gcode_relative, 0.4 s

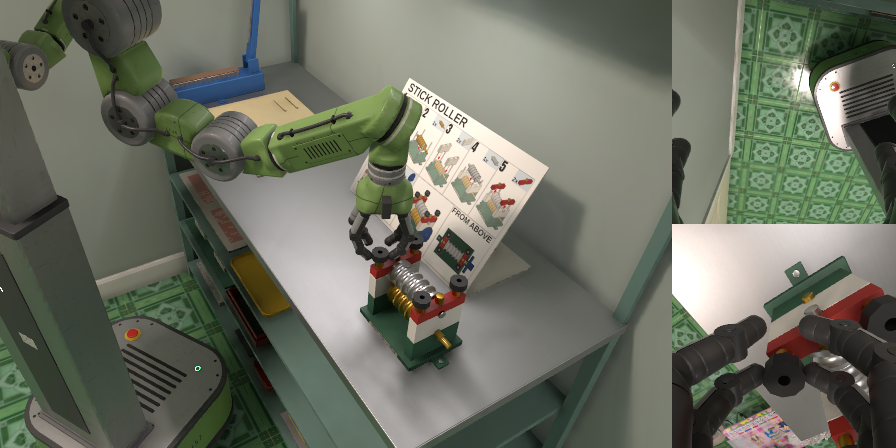R 148 -659 159, 0 0 -100, 48 -88 0, 20, tips 19 -18 147, 18 17 146, -18 20 147, -18 -21 147. L 418 256 161, 0 0 -100, -38 -92 0, 126, tips 18 74 147, 18 -74 147, -18 -74 147, -18 74 147. Base. Camera -535 -936 809, 68 36 -63, 48 -88 2

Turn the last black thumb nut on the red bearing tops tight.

T1 G91 G1 X-0.4 Y-15.5 Z-0.5 A0.3 B0.0 C-51.4 S19.9
T1 M100 (middle) 0.0 -1.6 -1.3
T1 M100 (ring) 0.0 1.0 -0.1
